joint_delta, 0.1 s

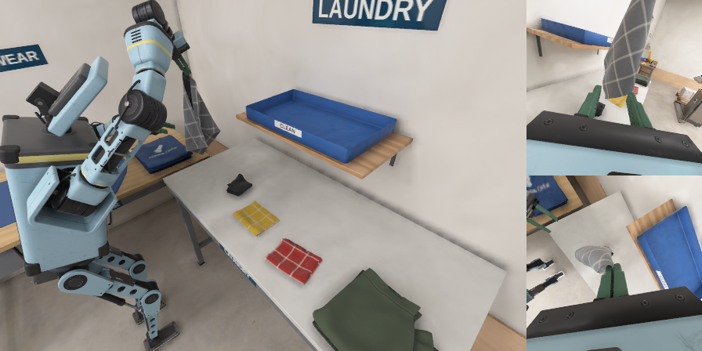R joints 148 15 -72 57 -85 108 -27, 528 -109 624, 44 15 -88, 88 -28 39, 2. L joints 61 60 -41 130 85 -22 -8, 463 111 334, 48 -88 -6, -88 -48 1, 45. Torso joints 463. Base. Camera 138 -1071 860, 48 65 -59, 78 -62 -6

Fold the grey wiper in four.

R497528474539545505592501 L478505498514462517521500
